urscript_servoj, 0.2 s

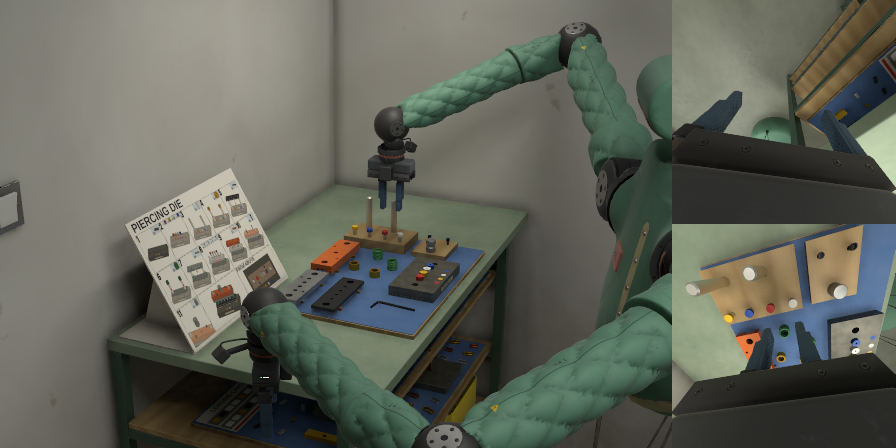R joints 6 114 -20 114 107 -69 -50, 552 -654 140, -1 0 -100, -91 42 0, 31. L joints 71 33 -75 95 74 -96 59, 814 91 -3, 0 0 -100, 0 -100 0, 110. Torso joints 586. Base. Camera 682 1642 960, 0 -94 -35, -100 0 0
servoj([0.1070, 1.9861, -0.3535, 1.9956, 1.8686, -1.1998, -0.8666]) # right
rq_move(183) # right
servoj([1.2379, 0.5684, -1.3027, 1.6566, 1.2934, -1.6713, 1.0355]) # left
rq_move(0) # left
set_torso([0.586])
set_base([0.000, 0.000, 0.0000])

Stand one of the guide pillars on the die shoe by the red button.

servoj([0.0708, 1.9622, -0.3002, 1.8761, 1.8838, -1.2525, -0.9552]) # right
set_base([0.000, 0.000, -0.0001])
